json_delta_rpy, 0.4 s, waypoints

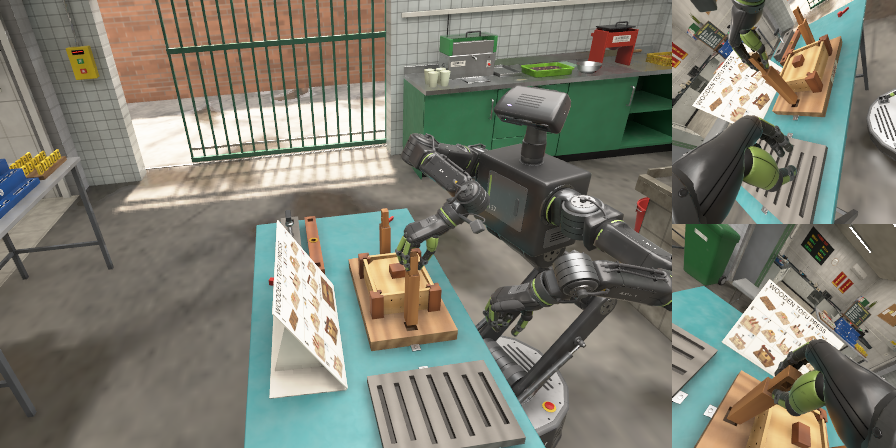R 497 136 240, 21 -6 -97, 93 -28 22, 15, tips 15 30 124, 24 60 126, 6 61 125, -10 43 56, -22 42 51. L 403 381 195, 1 0 -100, -50 87 0, 19, tips 15 -30 125, 24 -64 126, 6 -64 125, -10 -41 66, -22 -39 59. Base. Camera 997 945 903, -30 -82 -49, -92 38 -6

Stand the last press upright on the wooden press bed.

{"right": {"position": {"x": 0.2, "y": 1.8, "z": -14.8}, "rotation": {"roll": 0.4, "pitch": 0.2, "yaw": 0.5}, "grip": 0.01, "thumb": {"thumb_x": 2.2, "thumb_y": 17.0, "thumb_z": -5.2}, "index": {"index_x": -1.6, "index_y": -9.6, "index_z": -3.1}, "middle": {"middle_x": -0.7, "middle_y": -7.2, "middle_z": -2.9}, "ring": {"ring_x": -0.3, "ring_y": -0.6, "ring_z": 0.3}, "little": {"little_x": 0.4, "little_y": 0.0, "little_z": -0.1}}, "left": {"position": {"x": 0.1, "y": -0.2, "z": 0.0}, "rotation": {"roll": 0.1, "pitch": 0.0, "yaw": 0.0}, "thumb": {"thumb_x": 0.2, "thumb_y": 0.6, "thumb_z": 0.0}, "middle": {"middle_x": 0.2, "middle_y": -0.6, "middle_z": 0.1}, "ring": {"ring_x": 0.0, "ring_y": 0.0, "ring_z": 0.1}, "little": {"little_x": 0.5, "little_y": 0.1, "little_z": -0.5}}, "base": {"forward": -0.1, "left": 0.0, "turn_left": 0.0}}
